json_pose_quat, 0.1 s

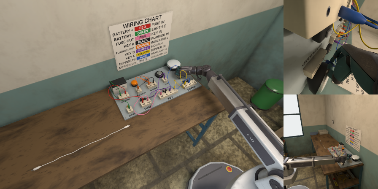R 933 12 66, 94 7 -33, -8 100 -3, 0, tips 18 37 104, 19 57 103, 7 33 76, -8 29 69, -17 31 61. Base. Camera 187 615 841, 61 -23 -76, -38 -92 -3
{"arm": {"position": [0.933, 0.012, 0.066], "rotation": [0.580, -0.041, 0.814, 0.011], "gripper": 0.000, "thumb": [0.018, 0.037, 0.104], "index": [0.019, 0.057, 0.103], "middle": [0.007, 0.033, 0.076], "ring": [-0.008, 0.029, 0.069], "little": [-0.017, 0.031, 0.061]}, "base": [0.000, 0.000, 0.000]}

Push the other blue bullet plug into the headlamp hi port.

{"arm": {"position": [0.932, 0.012, 0.066], "rotation": [0.580, -0.043, 0.813, 0.009], "thumb": [0.019, 0.042, 0.102], "index": [0.020, 0.052, 0.101], "little": [-0.016, 0.031, 0.063]}}
